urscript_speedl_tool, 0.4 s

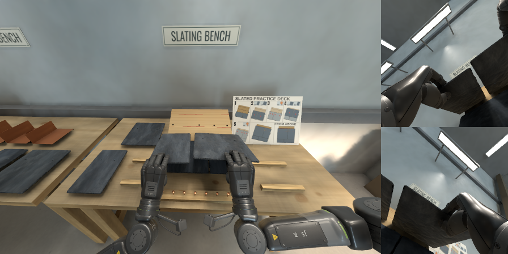R 133 342 322, 1 11 99, -4 -99 11, 0, tips 15 34 123, 21 48 125, 4 49 123, -12 48 120, -27 49 108. L -92 357 324, 9 11 99, -7 99 -11, 0, tips 15 -35 123, 21 -50 124, 5 -50 123, -12 -48 120, -25 -49 108. Base. Head 3 28. Camera 1330, 0 56 83, 100 1 0

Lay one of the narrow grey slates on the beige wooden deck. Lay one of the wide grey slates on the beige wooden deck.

speedl(in_tool([0.005, -0.150, -0.005, 0.08, -0.03, 0.10]), a=5) # right
rq_move(254) # right
set_thumb([0.000, 0.000, 0.000]) # right
set_index([0.000, 0.005, 0.004]) # right
set_middle([0.000, 0.000, 0.000]) # right
set_ring([0.000, 0.000, 0.000]) # right
set_little([0.000, 0.000, 0.000]) # right
speedl(in_tool([0.007, 0.138, 0.004, -0.06, -0.07, -0.11]), a=5) # left
rq_move(255) # left
set_thumb([0.000, 0.000, -0.003]) # left
set_index([0.001, -0.005, 0.005]) # left
set_middle([0.000, 0.000, 0.000]) # left
set_ring([0.000, 0.000, 0.000]) # left
set_little([-0.006, -0.006, 0.003]) # left
set_base([0.000, 0.000, 0.000])
set_head([0.00, 0.00])
